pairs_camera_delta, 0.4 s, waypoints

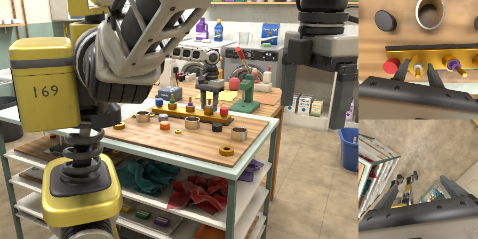R 214 -17 537, 0 94 34, 33 32 -89, 110. L 123 -51 1352, 0 94 34, -76 -22 61, 46. Base. Camera 482, 0 -94 -34

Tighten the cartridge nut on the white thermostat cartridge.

R: position x=+0 y=+0 z=+0 | L: position x=-1 y=+0 z=+0 rotation rx=+0.0 ry=+12.7 rz=+4.6 grip=-10 | base forward=+0 left=+0 turn_left=+0.0
